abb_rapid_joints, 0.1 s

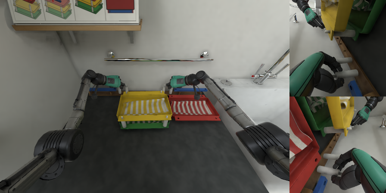R joints 60 28 -35 59 81 -55 -105, 727 -196 80, 67 1 -74, 0 100 1, 15, tips 15 31 124, 23 60 125, 6 61 126, -10 43 56, -22 42 51. L joints 55 7 2 58 47 -71 -113, 730 190 79, 67 0 -75, 0 100 0, 15, tips 15 -32 124, 24 -62 125, 7 -62 125, -10 -42 56, -22 -41 51. Torso joints 199. Base. Head 0 33. Camera 168 0 511, 73 0 -69, 0 -100 0
T_ROB_R: MoveAbsJ [60.5,28.1,-34.7,58.9,81.2,-54.7,-104.6], vmax, fine, tool0;
T_ROB_R: g_MoveTo 14.9;
T_ROB_R: Set_thumb [15.0,30.5,124.4];
T_ROB_R: Set_index [23.3,60.0,125.2];
T_ROB_R: Set_middle [6.2,60.7,126.1];
T_ROB_R: Set_ring [-10.0,43.3,55.8];
T_ROB_R: Set_little [-21.8,42.0,50.8];
T_ROB_L: MoveAbsJ [55.1,7.3,2.2,58.0,47.3,-71.2,-112.6], vmax, fine, tool0;
T_ROB_L: g_MoveTo 15.3;
T_ROB_L: Set_thumb [15.2,-31.7,124.0];
T_ROB_L: Set_index [23.8,-62.1,124.9];
T_ROB_L: Set_middle [6.6,-61.8,125.3];
T_ROB_L: Set_ring [-9.9,-42.2,56.4];
T_ROB_L: Set_little [-21.9,-41.3,51.2];
Set_torso [199.1];
Set_base [0.0,0.0,0.0];
Set_head [0.1,32.9];

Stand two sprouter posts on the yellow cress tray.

T_ROB_R: MoveAbsJ [60.8,28.7,-34.7,60.0,81.0,-55.3,-103.4], vmax, fine, tool0;
T_ROB_R: g_MoveTo 0.1;
T_ROB_R: Set_thumb [15.3,41.5,121.5];
T_ROB_R: Set_index [22.5,55.2,123.6];
T_ROB_R: Set_middle [6.6,55.3,123.8];
T_ROB_R: Set_ring [-10.2,43.6,55.6];
T_ROB_R: Set_little [-21.3,41.3,51.4];
T_ROB_L: MoveAbsJ [55.3,8.5,0.3,59.2,48.9,-71.4,-110.9], vmax, fine, tool0;
T_ROB_L: g_MoveTo 0.2;
T_ROB_L: Set_thumb [16.0,-40.7,121.7];
T_ROB_L: Set_index [23.4,-58.1,123.9];
T_ROB_L: Set_middle [6.3,-56.8,123.2];
T_ROB_L: Set_ring [-10.0,-41.5,56.5];
T_ROB_L: Set_little [-21.2,-40.4,52.0];
Set_base [0.2,0.0,0.0];
